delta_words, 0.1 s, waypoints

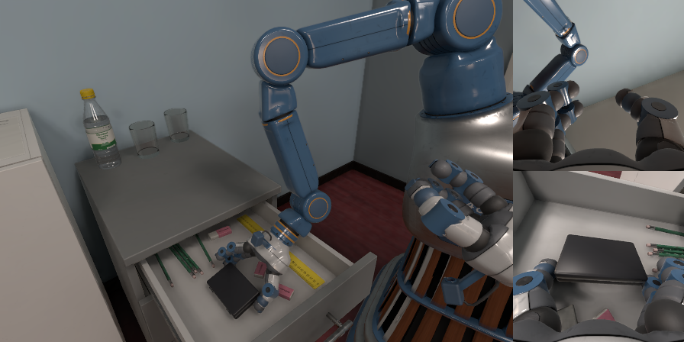R -50 528 454, -68 59 -43, -60 -12 79, 112, tips 0 -61 117, 15 78 111, -16 69 116. L 190 199 289, -63 -41 66, -62 -24 -74, 43, tips 0 33 116, 16 -32 117, -15 -32 117. Camera 1048, -2 50 87, 100 5 0

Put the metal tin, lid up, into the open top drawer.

R right 3 up 21 away 2 tipaway 0 open 2t500490499i500503500m500504500 L right 0 open 1t500500500i500500500m500501500
